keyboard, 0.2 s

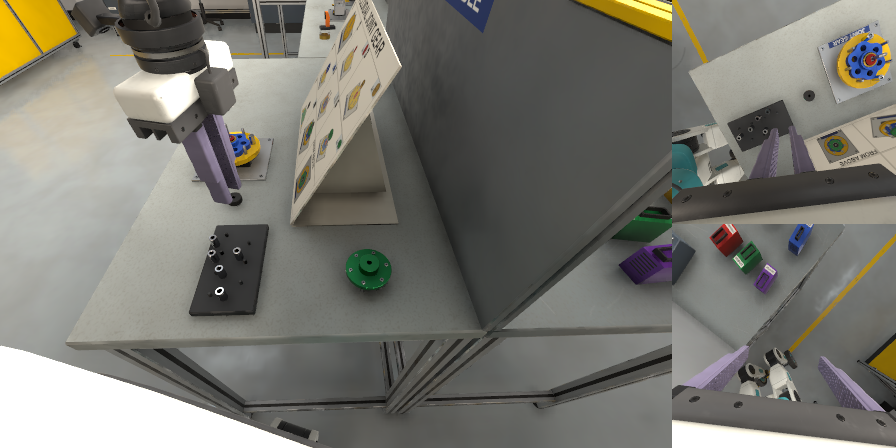R 391 157 63, 0 100 0, 57 0 -82, 128. L -156 273 302, 0 100 1, 22 -1 98, 20. Base. Head 15 49. Camera 386, 0 76 65, 100 0 0

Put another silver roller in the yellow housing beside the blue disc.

L> d3 f18 s33 q1 x1
